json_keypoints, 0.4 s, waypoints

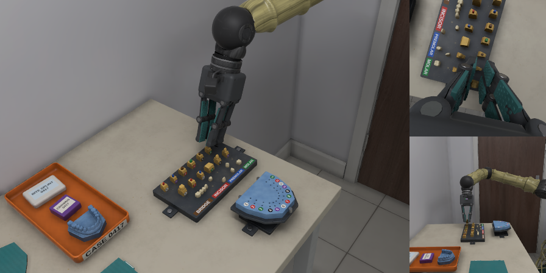R 729 -356 59, 24 30 -92, 79 -61 1, 15. Base. Camera 687 355 635, 6 -77 -63, -100 -3 -6
{"arm": {"points": [700.1, -391.5, 170.0, 714.8, -344.8, 59.0, 742.9, -366.5, 59.2]}, "base": [0.0, 0.0, 0.000]}

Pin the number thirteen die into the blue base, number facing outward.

{"arm": {"points": [695.0, -379.6, 212.8, 700.6, -331.9, 101.8, 727.8, -343.9, 102.0]}}
